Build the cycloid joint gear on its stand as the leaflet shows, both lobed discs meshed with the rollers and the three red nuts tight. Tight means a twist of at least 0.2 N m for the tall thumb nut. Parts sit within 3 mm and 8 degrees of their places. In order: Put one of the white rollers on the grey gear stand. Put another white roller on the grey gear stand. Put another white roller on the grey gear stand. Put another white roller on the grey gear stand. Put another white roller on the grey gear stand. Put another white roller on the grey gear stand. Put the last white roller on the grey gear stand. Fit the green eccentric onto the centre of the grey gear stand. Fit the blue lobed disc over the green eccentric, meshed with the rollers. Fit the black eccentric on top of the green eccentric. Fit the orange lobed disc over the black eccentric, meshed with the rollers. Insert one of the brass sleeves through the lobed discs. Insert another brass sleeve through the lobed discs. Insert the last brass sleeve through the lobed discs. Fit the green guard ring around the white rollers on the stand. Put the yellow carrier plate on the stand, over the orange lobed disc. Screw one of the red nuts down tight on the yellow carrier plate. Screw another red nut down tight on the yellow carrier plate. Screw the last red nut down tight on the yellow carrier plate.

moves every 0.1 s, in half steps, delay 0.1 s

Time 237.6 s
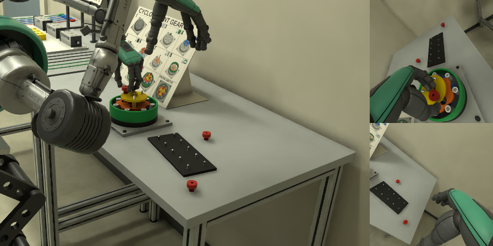C524 R501565490500600500580499560096t515488623i521606624m504606625r487607622l472604602e462585430 L464627594499600500413500549033t515477624i524430625m506429625r490460565l479462558e369557639

L498500498500426500500e506438473
L498500500500422500500l500499501e514480486
L502498500500418500500e525500490
L502500500502412500500
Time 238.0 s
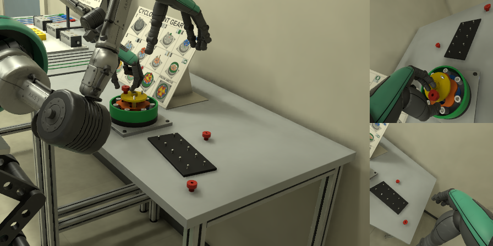C524 R501564490501600500580499560096t515488623i521606624m504606625r487607622l472604602e462585430 L464627594500600499400500498033t515477624i524430625m506429625r490460566l478461559e371550635

L502498500502396500500
L502498498502382500500e584478440
L502498498502376500500
L502498498502374502500e593496424
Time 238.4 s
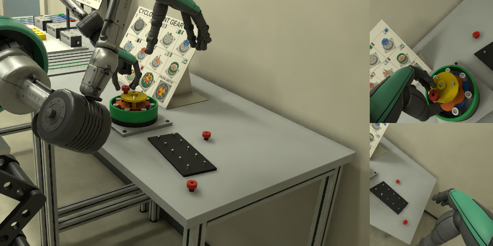C524 R501564490501600500580499560096t515488623i521606624m504606625r487607622l472604602e462585430 L464627594501600499427500432033t515477624i524430625m506429625r490460566l478461560e386547625

L500500500500374502500e587510425
L500502500500374502500
L500502498500374502500e571534436
L499500496499390504500
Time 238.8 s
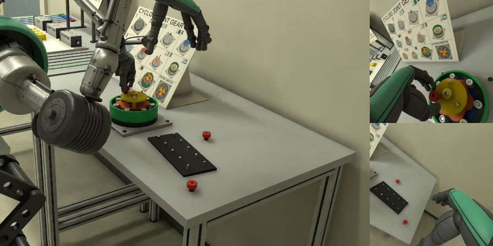C524 R501565490501600500580499560096t515488623i521606624m504606625r487607622l472604602e462585430 L465627594502600500506500400033t515477624i524430625m506429625r490460566l478461560e401551612

L499500496499434504500
L497502496498474502500
L498500498500496500500
hold
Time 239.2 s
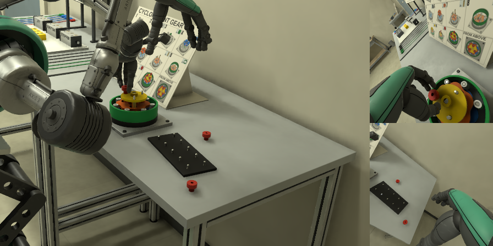C524 R501565490500600500580499560096t515488623i521606624m504606625r487607622l472604602e462585430 L465627594501600500545500411033t515477624i524430625m506429625r490460566l478461560e405554608

Lt500497500i500502500m500503500
Lt500496500i500503500m500504500
Li500503500
Lt500497500i500504500m500504500
